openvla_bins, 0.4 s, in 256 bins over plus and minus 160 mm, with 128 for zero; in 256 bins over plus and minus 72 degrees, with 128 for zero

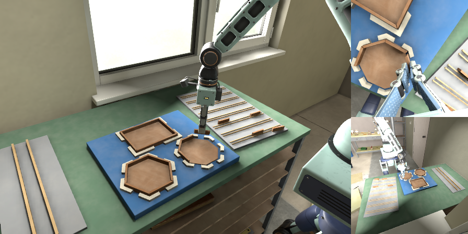R 100 39 927, -4 83 55, 15 -54 83, 5. Base. Camera 620, 4 -83 -55

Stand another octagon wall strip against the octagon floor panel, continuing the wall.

129 135 132 128 127 130 1 128 128 128
